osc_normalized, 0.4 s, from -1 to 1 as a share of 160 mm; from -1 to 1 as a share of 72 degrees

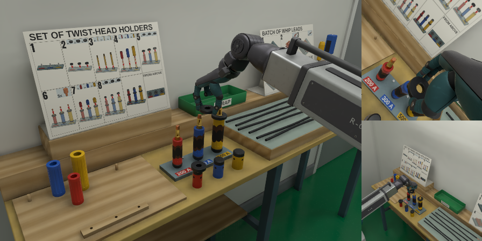R 690 -79 215, 0 -1 -100, 100 10 0, 42, tips 15 16 122, 24 72 123, 6 74 122, -8 28 68, -17 30 59. Base. Camera 145 581 572, 64 -64 -43, -71 -71 1

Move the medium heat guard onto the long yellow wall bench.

[-0.357, 0.045, -0.430, -0.002, 0.001, 0.344, 0.42, 0.000, 0.000, 0.000, 0.000, 0.000, 0.000, 0.000, 0.000, 0.000, 0.001, 0.003, -0.010, -0.004, 0.005, -0.009, 0.000, 0.000, 0.000]
